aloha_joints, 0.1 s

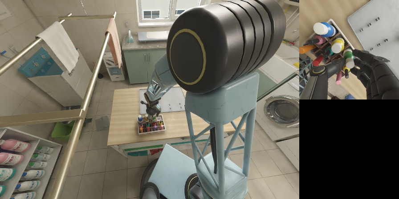R joints -62 28 -6 127 -4 23 60, 364 423 119, 9 0 -100, 100 -1 9, 20, tips 0 -21 176, 30 17 177, 0 22 178, -30 16 177. Torso joints 552. Base. Head 31 53. Camera 4 242 874, 51 31 -80, 51 -86 0
[-1.080, 0.486, -0.109, 2.216, -0.062, 0.395, 1.049, 0.13, 0.000, -0.021, 0.176, 0.030, 0.017, 0.177, 0.000, 0.022, 0.178, -0.030, 0.016, 0.177, 0.552, 0.000, 0.000, 0.000, 0.540, 0.930]

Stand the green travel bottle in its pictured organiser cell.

[-1.079, 0.494, -0.108, 2.217, -0.061, 0.384, 1.049, 0.04, 0.000, -0.018, 0.174, 0.030, 0.018, 0.177, 0.000, 0.016, 0.176, -0.030, 0.016, 0.177, 0.552, 0.000, 0.000, 0.000, 0.537, 0.929]
